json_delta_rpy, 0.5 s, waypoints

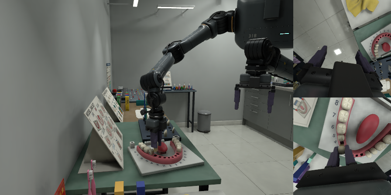R 522 -398 101, -1 0 -100, -99 13 1, 21. L 462 -33 299, 0 0 -100, 0 -100 0, 94. Base. Camera 1256 -12 467, -85 -50 -18, -51 86 -1

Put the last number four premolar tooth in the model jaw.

{"right": {"position": {"x": 0.4, "y": -0.1, "z": -15.6}, "rotation": {"roll": 0.0, "pitch": -0.1, "yaw": 0.1}, "grip": 0.00}, "left": {"position": {"x": 0.2, "y": -0.1, "z": 0.1}}, "base": {"forward": 0.3, "left": 0.2, "turn_left": 0.0}}
